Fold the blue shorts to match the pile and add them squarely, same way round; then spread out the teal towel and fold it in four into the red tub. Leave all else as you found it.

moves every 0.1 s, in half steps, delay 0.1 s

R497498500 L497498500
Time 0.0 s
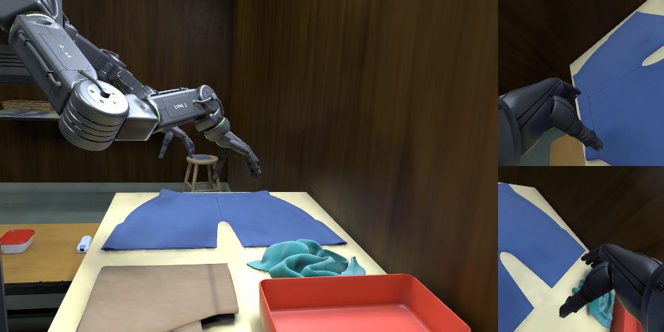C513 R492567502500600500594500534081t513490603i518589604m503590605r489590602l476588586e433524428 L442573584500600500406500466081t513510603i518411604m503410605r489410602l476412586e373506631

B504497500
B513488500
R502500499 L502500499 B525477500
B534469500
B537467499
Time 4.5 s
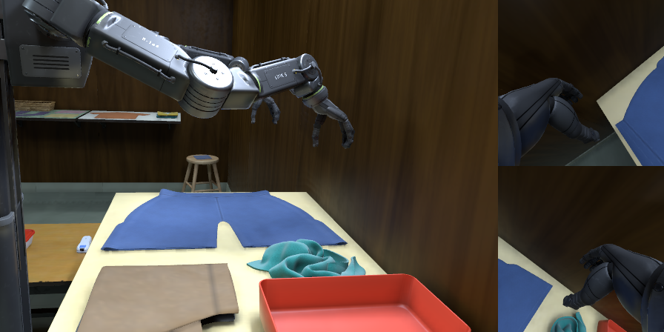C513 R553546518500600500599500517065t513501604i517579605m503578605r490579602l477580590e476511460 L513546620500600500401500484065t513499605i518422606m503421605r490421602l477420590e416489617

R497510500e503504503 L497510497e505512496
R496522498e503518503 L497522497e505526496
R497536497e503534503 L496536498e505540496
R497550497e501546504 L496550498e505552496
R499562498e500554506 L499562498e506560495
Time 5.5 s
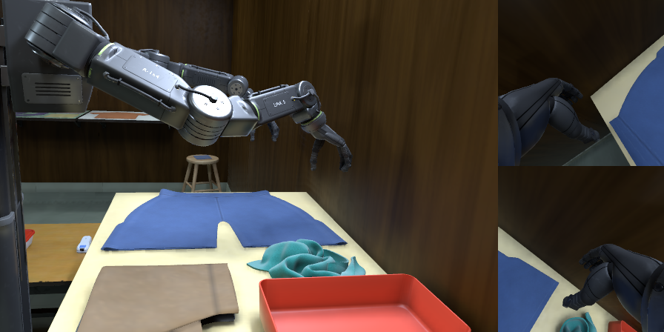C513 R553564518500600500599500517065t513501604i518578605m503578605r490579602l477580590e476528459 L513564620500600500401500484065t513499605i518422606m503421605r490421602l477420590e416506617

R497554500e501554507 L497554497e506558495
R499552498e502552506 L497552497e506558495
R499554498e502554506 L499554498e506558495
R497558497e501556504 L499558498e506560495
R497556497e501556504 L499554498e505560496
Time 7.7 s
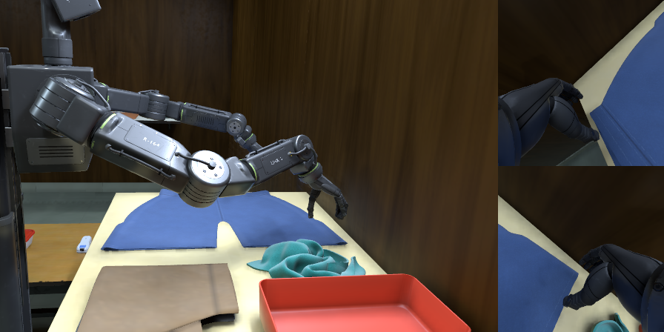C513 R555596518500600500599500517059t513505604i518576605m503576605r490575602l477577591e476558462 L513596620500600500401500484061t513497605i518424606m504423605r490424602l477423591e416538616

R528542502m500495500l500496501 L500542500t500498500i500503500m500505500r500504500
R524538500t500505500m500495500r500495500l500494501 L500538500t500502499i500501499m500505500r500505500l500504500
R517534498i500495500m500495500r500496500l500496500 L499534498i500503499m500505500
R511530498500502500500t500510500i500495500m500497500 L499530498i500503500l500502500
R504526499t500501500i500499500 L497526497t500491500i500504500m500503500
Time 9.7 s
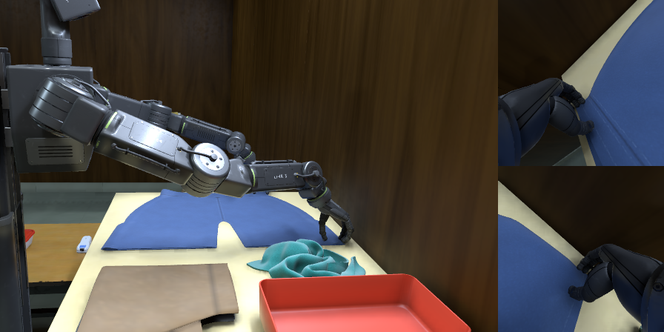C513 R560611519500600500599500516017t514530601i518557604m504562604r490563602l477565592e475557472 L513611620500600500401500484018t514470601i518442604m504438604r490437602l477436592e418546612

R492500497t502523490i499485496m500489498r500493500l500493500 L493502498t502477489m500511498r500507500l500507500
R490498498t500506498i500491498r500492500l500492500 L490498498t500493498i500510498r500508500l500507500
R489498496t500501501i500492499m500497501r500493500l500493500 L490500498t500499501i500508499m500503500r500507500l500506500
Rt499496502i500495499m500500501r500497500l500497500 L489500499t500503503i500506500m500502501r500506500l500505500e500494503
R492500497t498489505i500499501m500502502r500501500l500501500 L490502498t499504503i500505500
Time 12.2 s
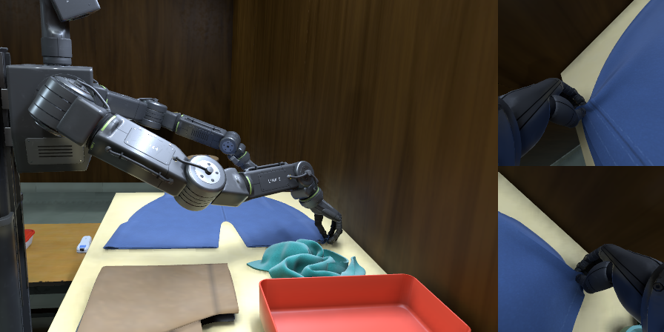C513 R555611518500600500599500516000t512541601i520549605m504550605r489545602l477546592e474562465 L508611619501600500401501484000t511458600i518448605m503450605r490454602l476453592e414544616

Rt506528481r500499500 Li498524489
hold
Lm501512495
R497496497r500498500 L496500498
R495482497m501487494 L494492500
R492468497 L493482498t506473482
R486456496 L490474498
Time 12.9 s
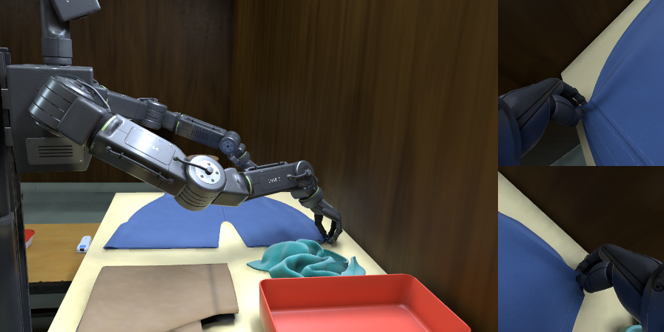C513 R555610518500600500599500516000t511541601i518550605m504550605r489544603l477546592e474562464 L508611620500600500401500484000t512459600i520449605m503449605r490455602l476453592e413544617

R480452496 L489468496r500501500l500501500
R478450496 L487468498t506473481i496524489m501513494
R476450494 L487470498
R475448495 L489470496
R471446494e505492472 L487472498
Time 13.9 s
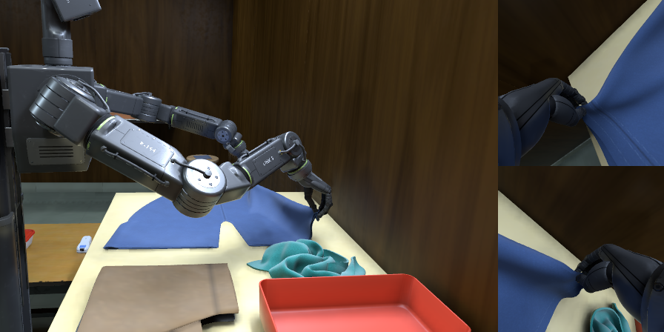C513 R545590516502600501599498516000t511541601i518550605m504550605r489544603l477546592e475560451 L504600619502600500401502484000t512458601i520449606m503449606r490456602l476454592e406539622

R442440492e523430438 L480472496500500494500
R438438490502498496500e527406434 L478472496
R431438488500500497500e526390435 L476474494500500494500
R426436485500500497500e520384440 L475474495
R422436483500500497500e514380448 L473474494500500494500
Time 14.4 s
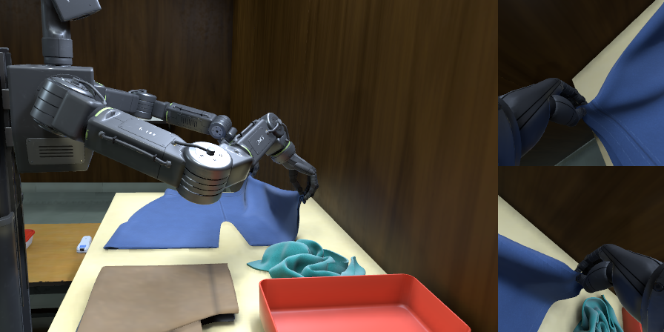C513 R534578515507600501598493516000t511541601i518550605m504550605r489544603l477546592e480544438 L500595618506600501402506484000t512458601i520449606m503449606r490456602l476454592e401537625

R419434483e507378457 L472474495500500494500
R432446485502500499500e502394466 L478478496
R455464488 L485486498
R478482493
hold
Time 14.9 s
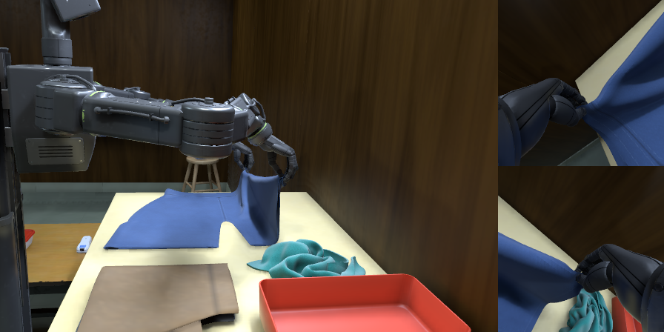C513 R521568512510600502598490516000t511541601i518550605m504550605r489544603l477546592e481526432 L496591618509600501402509484000t512458601i520449606m503449606r490456602l476454592e397536627

hold
hold
hold
hold
R497498497 L496498498
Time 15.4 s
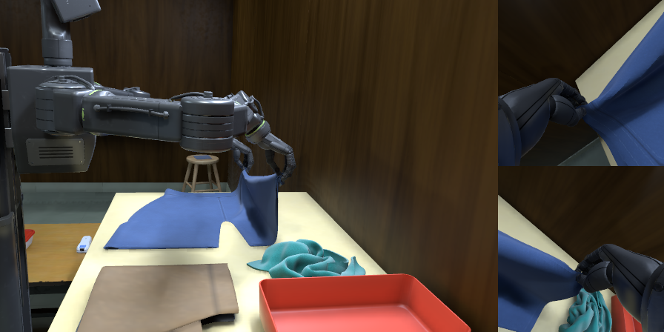C513 R521568512509600502598491516000t511541601i518550605m504550605r489544603l477546592e481526432 L496591618508600501402509484000t512458601i520449606m503449606r490456602l476454592e396536627

R497496497 L496496498
Le500492500
R496496498
hold
hold
hold
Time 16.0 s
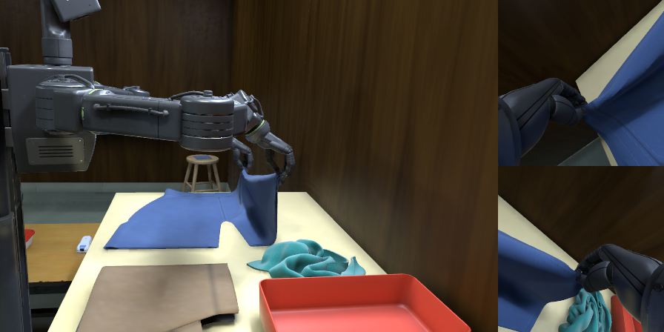C513 R520567512509600502598491516000t511541601i518550605m504550605r489544603l477546592e480525432 L496591618509600501402509484000t512458601i520449606m503449606r490456602l476454592e396535627

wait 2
R499500498 L499500498
Re501496502 Le506496498
Re501492502 Le506494498
Re500488503 Le505488496
hold
R497500497e500484503 Le506482495
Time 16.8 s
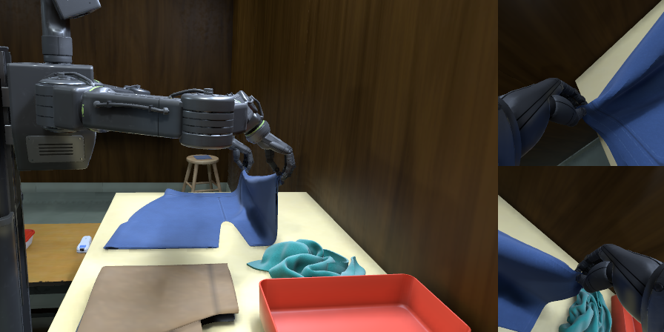C513 R521567512509600502598491516000t511541601i518550605m504550605r489544603l477546592e480524432 L496591618508600501402508484000t512458601i520449606m503449606r490456602l476454592e397533627

Re500480503 Le508480493
Re500474503 Le509474492
Re501474504 L496500498e509472492
Re500474506 Le511472491
Re500472506 Le511470491
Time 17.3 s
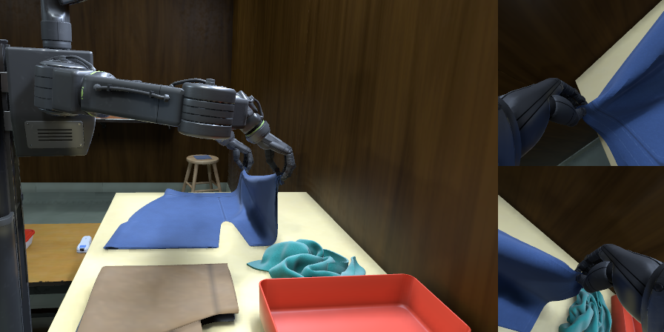C513 R520568512509600501598491516000t511541601i518550605m504550605r489544603l477546592e480519432 L496591618508600501402508484000t512458601i520449606m503449606r490456602l476454592e398528626

Re500470506 Le514468488
Re498468507 Le514468488
Re499468508 L499498498e515468487
Re499470508 Le515470487
Re499474508 Le514472485
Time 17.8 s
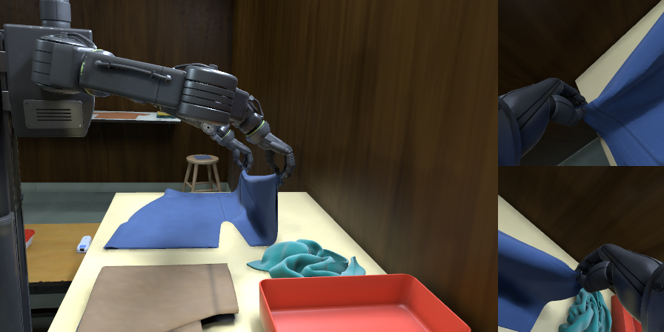C513 R520568512509600501598491516000t511541601i518550605m504550605r489544603l477546592e480513433 L496591618508600501402508484000t512458601i520449606m503449606r490456602l476454592e400522624

Re498472510 Le514474485
Re498472510 Le515474484
Re498472510 Le514474483
Re498472510 Le515472481
Re496472511 Le517472480
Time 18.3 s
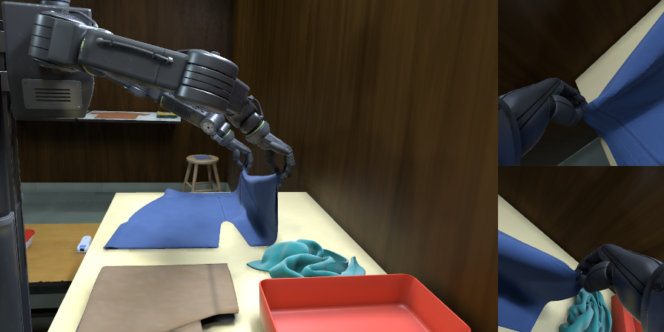C513 R521568512509600501598491516000t511541601i518550605m504551605r489544603l477546592e480507434 L496591618508600501402508484000t512458601i520449606m503449606r490456602l476454592e402517621

Re498470513 Le517472480
Re496474511 Le515476481
R497496500e498478510 L499496498e514480483
Re497484508 Le511484485
Re498486507 Le511488488
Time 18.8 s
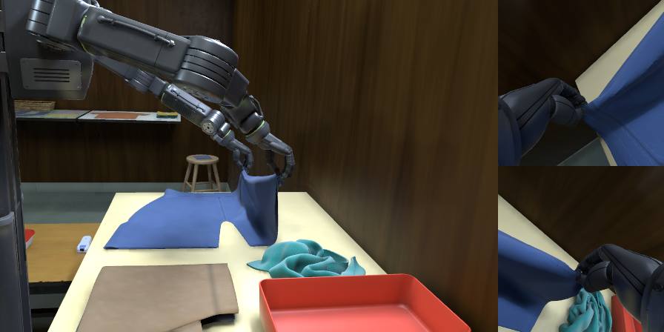C513 R520568512509600502598491516000t511541601i518550605m504551605r489544603l477546592e479502436 L496591618508600501402508484000t512458601i520449606m503449606r490456602l476454592e404512618

R497496497
Re498492504 Le506494492
hold
hold
hold
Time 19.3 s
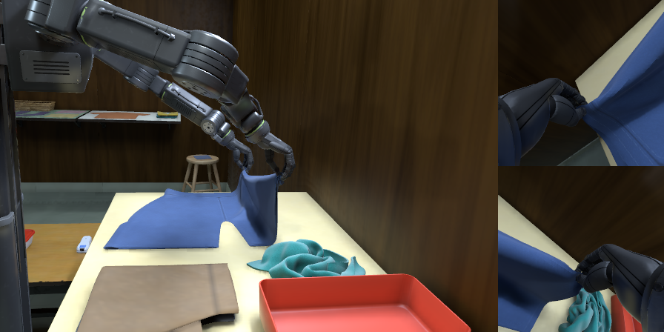C513 R520567512509600502598491516000t511541601i518550605m504551605r489544603l477546592e479501436 L496591618508600501402508484000t512458601i520449606m503449606r490456602l476454592e405511617

hold
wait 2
B494501500
B481504500
L493494498 B466507500
B453509500
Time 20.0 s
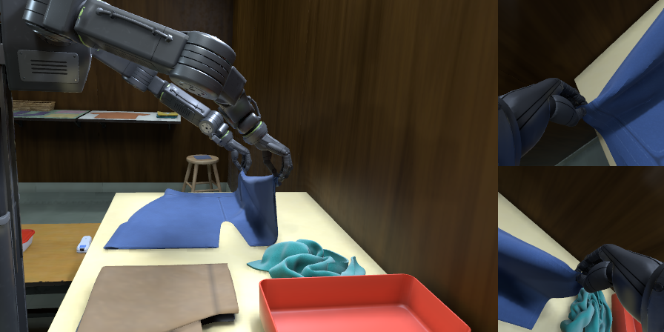C513 R515568511508600502598492516000t511541601i518550605m504551605r489544603l477546592e472501435 L491592617508600501402508484000t512458601i520449606m503449606r490456602l476454592e398511616

B444510501
B441511501
R500500500 B444511500
B452509500
B464506500
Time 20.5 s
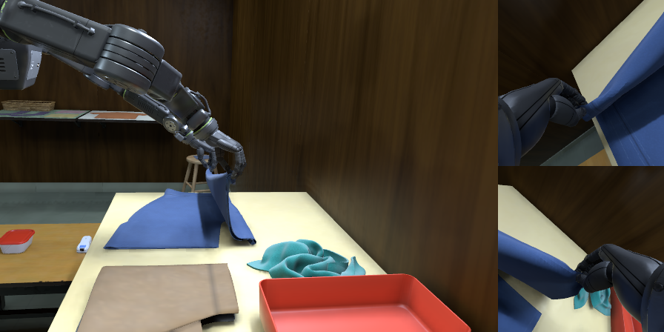C513 R485567506509600502598491516000t511541601i518550605m504551605r489544603l477546592e444501431 L460590612509600501402509484000t512458601i520449606m503449606r490456602l476454592e370511611

B480504500
hold
hold
hold
hold
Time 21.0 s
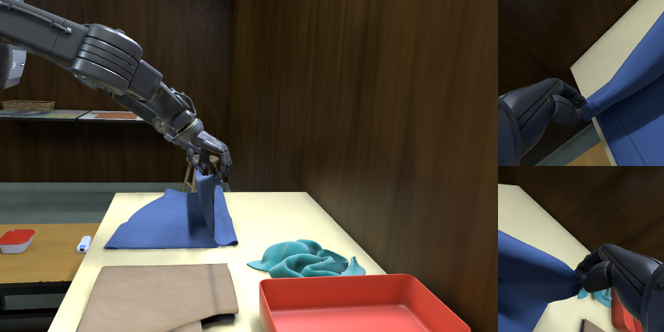C513 R481568506508600501598492516000t511541601i518550605m504551605r489544603l477546592e439501430 L457591612508600501402508484000t512458601i520449606m503449606r490456602l476454592e365511610

hold
hold
hold
hold
hold
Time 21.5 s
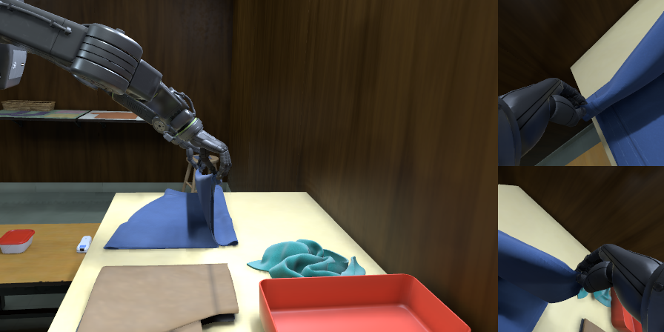C513 R480567505509600502598491516000t511541601i518550605m504551605r489544603l477546592e439501430 L456591611508600501402509484000t512458601i520449606m503449606r490456602l476454592e365511610

hold
Lt506472481
hold
hold
Li496525488r500501500l501501500
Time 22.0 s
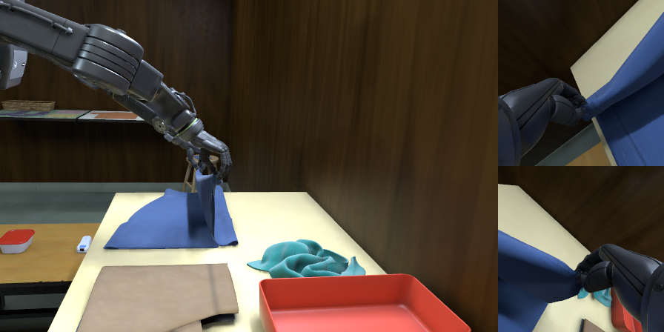C513 R480567505509600502598491516000t511541601i518550605m504551605r489544603l477546592e439501430 L456591611508600501402509484000t512458601i520449606m503449606r490456602l476454592e365511611

Lt506472480m501514494
hold
hold
R475506495500500494500 L492500497500500494500m501514493
R454514493501500489500 L486504496501500489500
R436522490502500485500 L480508496502500485500
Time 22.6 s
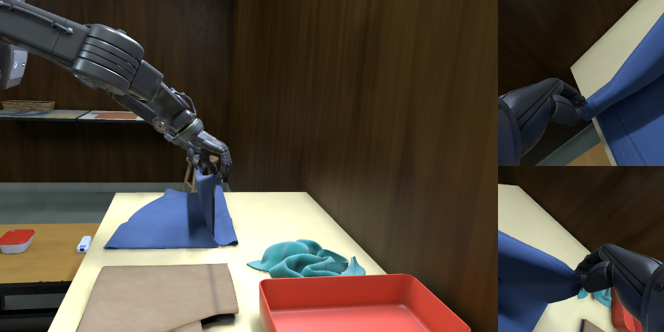C513 R479568505510599502598490516000t511541601i518550605m504551605r489544603l477546592e438502429 L456591611510600501402510484000t512458601i520449606m503449606r490457602l477455592e363511611

R428526491504500483500 L478510496503500482500
R430528489503500482500 L479510497503500482500t506472480
R431530491503500482500e486532496 L479510497503500482500
R434532491503500482500 L482512497504500480500
R432532495504498483500e479546500 L480512499504500480500
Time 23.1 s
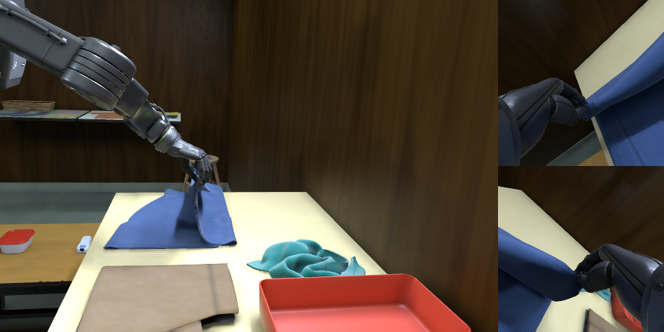C513 R467573504522598503596478516000t511541601i518550605m504551605r489544603l477546592e435508427 L453593611521598503404521484000t512458601i520449606m504449606r490457602l477455592e355519610

R436530500505498485500e436598479 L482512497504500483500
R444528496504500486500e399632463 L482510497502500485500
R451528487502502485500e382634462 L485510498502500485500
R453532480501502483500e394606470 L483512496502500485500
R449536481501502480500e411578480 L483514496504500483500
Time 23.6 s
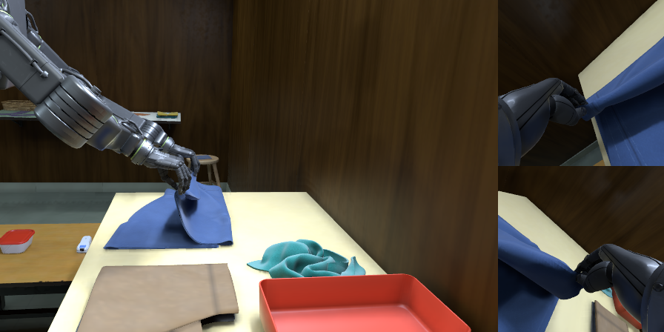C513 R456579503531595506594469516000t511541601i518550605m504551605r489544603l477546592e419529422 L450595611532595505407532485000t512458601i520449606m504449606r490457602l477455592e348527607

R446540486503500482500e421562489 L483516499503500482500
R444542490503500482500e427554495 L483516499503500482500
R445544492503500482500e428548496 L483516499503500482500
R447544491503500482500e428546499 L482518497504500483500
R447546491503500482500e426542500 L482518497504500483500
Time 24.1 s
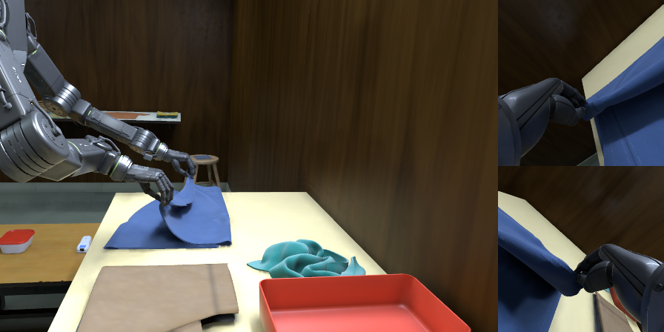C513 R446587501542590507589457515000t511541601i518550605m504551605r489544603l477546592e405540420 L448598610542590506411543486000t512458601i520449606m504449606r490457602l477455592e341536599

R448548492503500482500e426540503 L482520497504500483500
R451552492504500483500e426536506 L483520499503498482500
R451552492504500483500e426532509 L483522499503498482500
R452554491504500483500e428530512 L483522499504498483500
R452554491503500482500e429528516 L482524497504500483500
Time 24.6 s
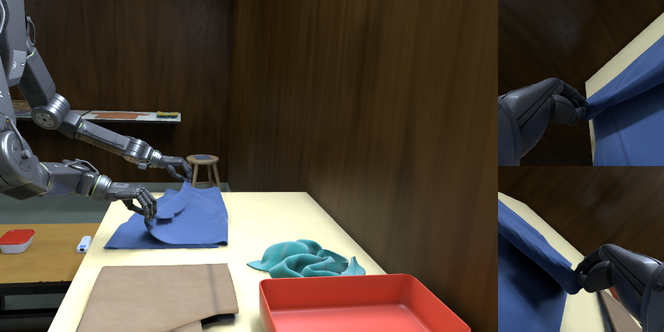C513 R437596500552585509584447514000t511541601i518550605m504551605r489544603l477546592e390547421 L445602610553585508416553486000t512457601i520449606m504449606r490457602l477455592e338545588

R454556493503500482500e431526521 L482524497504500483500
R459552493502500485500e439522521 L485520498502498485500
R472536495 L490514498
hold
L497502500
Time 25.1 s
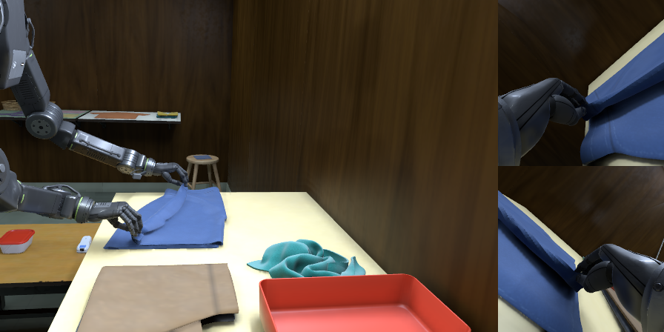C513 R430606499561579510578438513000t511541601i518550605m504551605r489544603l477546592e380551424 L443606610560579510422561487000t512457601i520449606m504449606r490457602l477455592e339549580

hold
hold
R498500494500500503500 L499498496500500503500
R498500491500500506500e488498492 L499500493500500506500
R498500489498500507500e482498489 L499500493499500508500
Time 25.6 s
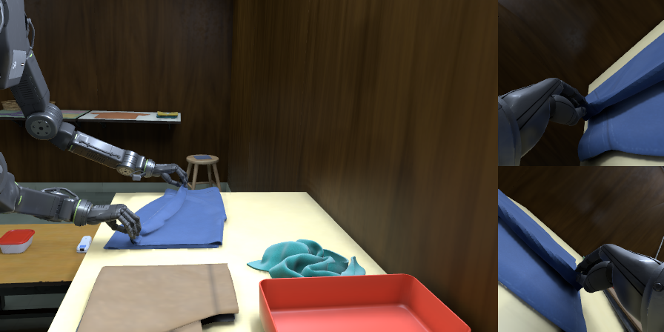C513 R429607498560579510578439513000t511541601i518550605m504551605r489544603l477546592e379551424 L442607610560580510421560487000t512457601i520449606m504449606r490457602l477455592e339549580

R496500490498500510500e480500489 L499500493499500508500i496525488
R498500491t505520488i498482492m500489495r500501500l500501500 L499498496498500507500t504481488i496520491m500512494r500499500l499499500
R498500494498500507500t503502499i499493498m500495498r500505500l500504500 L497498497498500507500t502498499i497510496m500506497r500495500l499495500
R497500497498500507500t502489504i500499500m500499500r500507500l500506500 Lt501513503i498502499m500501499r500492500l500495500
R497498497t503486504i502500500m500500499l500506500 L497498500500500506500t501514504r500494500l500494500
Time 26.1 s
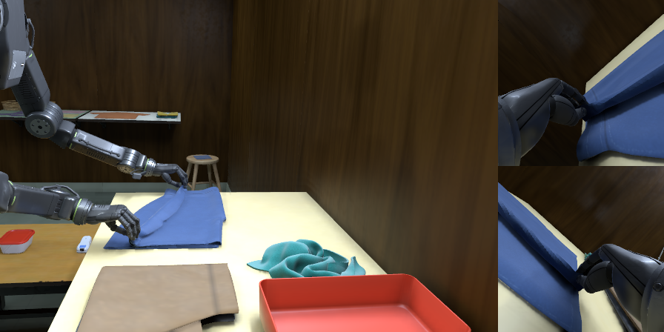C513 R429607497555583509582444513000t511538602i517550606m503550606r489548602l477549592e377550422 L442607609555583509418556486000t511461602i519449606m503449606r490453602l477452592e337548582

R499498498500500506500t503485503i501503500m500503500r500506500l500506500 L499496498500500506500t502517503i498498499m501498499r500493500l500494500
R499498498500500506500t501492501i501502500m500502500r500502500l500502500 L499496498500500506500i498499500m500498500r500497500l500496500
R499498498500500506500t500494500i500505500m500505500r500505500l500505500 L499498498498500507500t501509500i499495500m500495500r500495500l500494500
R497498500498500507500t499500500i500502500m500502500r500502500l500502500 L497498500498502507500t500501500i500497500m500498500r500498500l500497500
R496496498498500507500t499496500i500505500m500505500r500505500l500506500 L497498500498500507500t499502500i501494500m500495500r500495500l500494500
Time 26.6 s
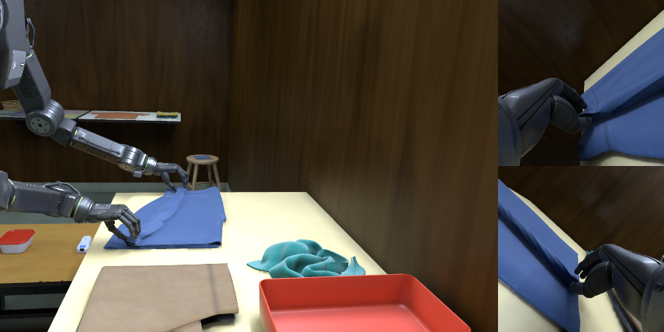C513 R429607497552585508584447514018t513524605i518554605m504554605r489555602l476556592e377550421 L442607609552585509416552486020t513479605i517446605m503446605r490446602l477444592e337546586

R496498498498500507500t500499500i500502500m500502500r500502500l500502500 L496496498498500507500t499500500i501497500m500497500l500497500
R493498498499500508500t500496500i500504500m500504500r500504500l500504500 L493496498499500508500t500502500i500496500m500496500r500496500l500496500
R489496496499500511500t500499500i500501500m500501500r500501500l500501500 L490494498499500511500t500501500i500498500
R480494496499500514500t500497500i500503500m500503500r500503500l500503500 L485494498499502514500t500502500i500497500m500497500r500497500l500497500
R476494494498500515500 L478494496498500515500t500502500
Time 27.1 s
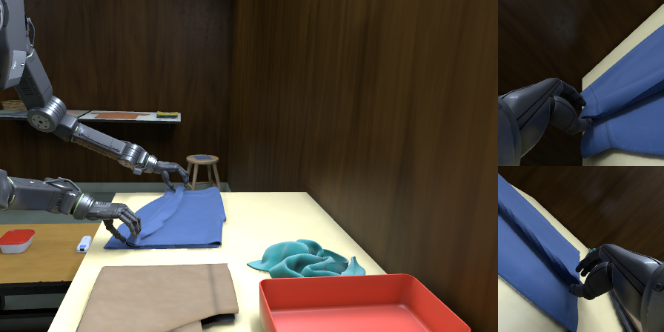C513 R427606497546588508587453514024t512521605i518558605m503558605r489558603l476560592e377550420 L441606609546588508413547486025t513479605i518441605m503442605r490441602l477440592e336543591

R471494494498500515500t500497500i500503500m500503500r500503500l501503500 L472492495498500515500t500503500i500498500m500498500r500498500l500498500
R471494494498500515500i500501500e482496489 L468494493498500515500m500498500r500498500l500498500e486460552
R472494495498500515500t500498500i500502500m500502500r501502500l500502500e481496490 L471492494498500515500t500502500i500498500e492456552
R476492497498500515500 L475490493496502517500t500502500i500498500m500498500r500498500l500498500e499452551
R483488499497500518500t500496500i500504500m500503500r500503500l500504500 L481486493496502520500t500503500i500497500m500497500r500497500l500497500e509450553
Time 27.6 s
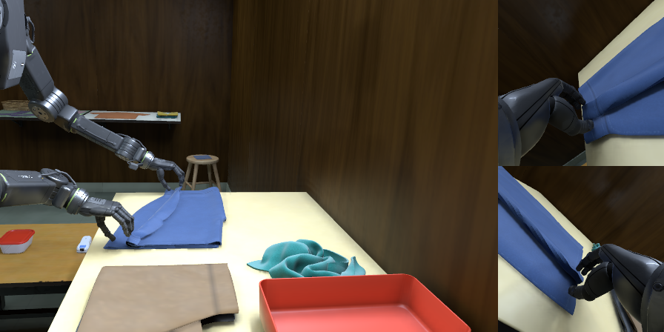C513 R421605496536593506592463515031t512518605i518561605m503561605r490562603l477563592e374549418 L435605608537593506408537485031t512482605i518438605m503439605r490438602l477437592e333536600

R490484501497500521500t500498500i500502500m500501500r500501500l500502500e489500496 L485484492497500521500m500498500r500498500e517444554
R494478502496500522500t500495500i500504500m500505500r500505500l500505500e489500499 L488478489496500522500t500504500i500496500m500496500r500496500l500496500
R495472504496500522500t500499500i500501500m500502500r500502500l500501500e486502502 L488472489497500524500t500502500i500498500m500498500r500498500l500498500
R495464504497500524500t500495500i500505500m500505500r500505500l500505500e483502504 L490464488495500525500t500505500i500496500m500495500r500495500l500495500
R495460504497500524500t500498500i500502500m500501500r500501500l500501500e477506507 L491460487495500525500t500502500i500498500m500498500r500498500l500498500
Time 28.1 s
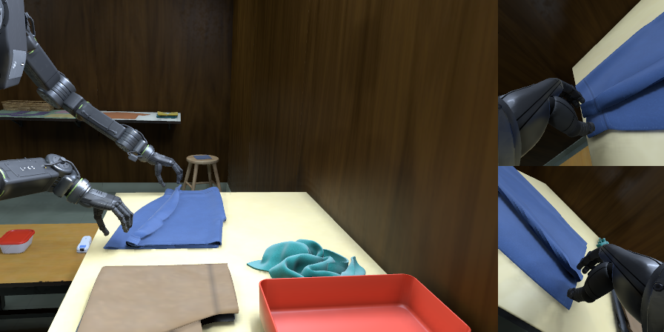C513 R420601496522597503596478516039t512514605i518565605m503565605r490566603l477567592e372549418 L433601606523597504404523484040t512487605i518434605m503434605r490434602l476432592e337525610

R497454505497500524500t501494500i500506500m500505500r500505500l500505500e472508514 L494454484495500525500t500505500i500495500m500495500r500495500l501496500
R497454505497500521500m500504500e472508519 L496454483497500524500l501497500
R497466503498500515500e480506517 L498464486497502518500
R498480501e488504510 Ll500499500
hold
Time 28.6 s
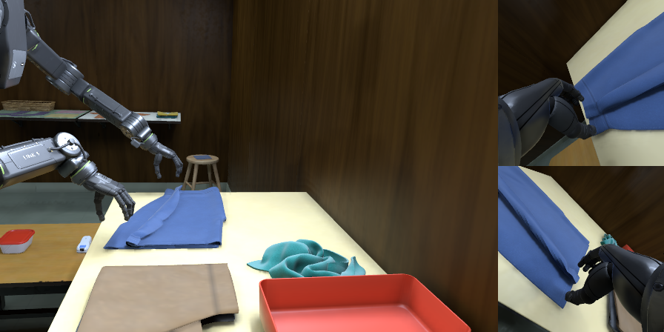C513 R419594498509600502598491516050t513508605i518571605m503570605r490570603l477572592e367550420 L432594604509600502402509484049t512491605i518430605m503429605r490429602l477427592e341515616

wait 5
R500500497 L500498497
hold
hold
R523500517498498504500t500497500i500503500m500503500r500503500l500502500e501512531 L511498470500502503500t500503500i500497500m500497500r500497500l500499500
R543500537498496510500l500503500e500522564 L522500443499504508500l500497500
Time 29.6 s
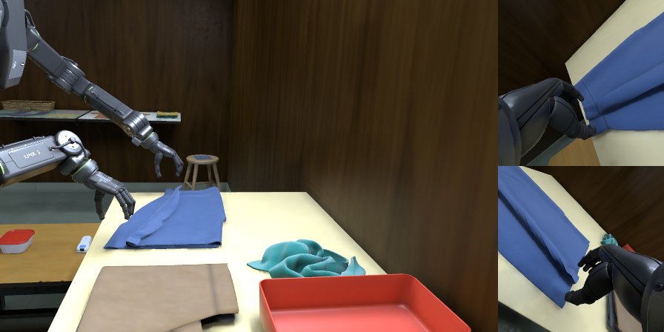C513 R419594498508600501598492516051t513508605i518571605m503571605r490571603l477573592e367551421 L432594603508600501402508484050t512492605i518429605m503429605r490429602l477427592e342515616

R560502554498494513500t500495500i500505500m500505500r500505500l500504499e501530592 L531500420499508514500t500505500i500495500m500495500r500495500
R564502558498492515500i500503500m500503500e516526595 L534502417500508516500t500503500i500498500m500498500r500498500l500497499
R561502558498492515500t500495500i500505500m500505500r500505500l500504498 L533502419499510517500t500506500i500495500m500495500r500495500l500496498
R557502554496492514500 L528502423499510514500t500503500i500498500m500498500r500497500l500496499
R552502550498492513500t500495500i500505500m500505500r500505499l500506498 L526502427499510514500t500506500i500494500m500494500r500494500l500494498
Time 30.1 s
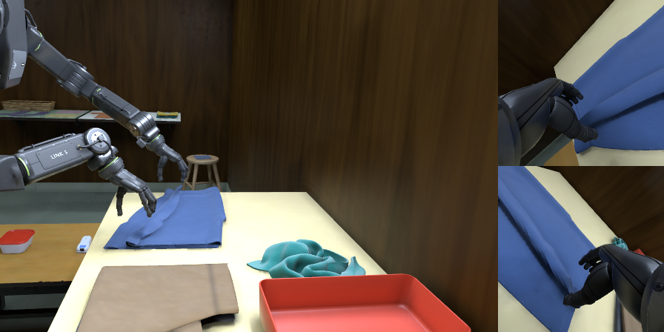C513 R431595509498600499598502521064t513501605i518578606m503577605r490578603l477576591e371555438 L438594588498600501401499490063t512498605i518423605m503423605r490422602l477424591e353518612

R548504546498492513500 L523504432499510514500t500503500i500497500m500497500r500497500
R541506541499492514500t500495500i500505500m500505500r500505500l500506497 L521506439499508517500t500506500i500494500m500494500r500495500l500495498
R537506537498494515500r500504500l500505498 L519506446499508517500t501503500i500497500m500497500r500497500
R529508530498494515500t500495499i500504500m500505500r500505500l499505497 L519508455498508515500t501505500i500495500m500494500r500494500l499495498
R525508526496494514500i500503500m500504500 L515508463499510514500m500497500r500496500
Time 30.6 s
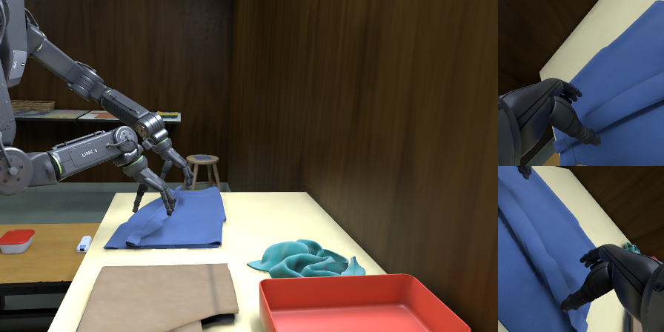C513 R439596517488599496596512525076t513495605i518584605m503583605r489584602l477582589e381555449 L443596576488599500401488496076t513505605i518416605m503417605r490416602l477417588e362520606

R517508520496492514500t500495499i500504499m500505500r500505500l499505497 L510510472499510514500t500505499i500495499m500495500r500495500l500496498
R510508515498492513500 L506510479499510514500
R505514509499494511500 L502512487499506511500
R500520506 L499518493
R494526502500500503500 L495526497
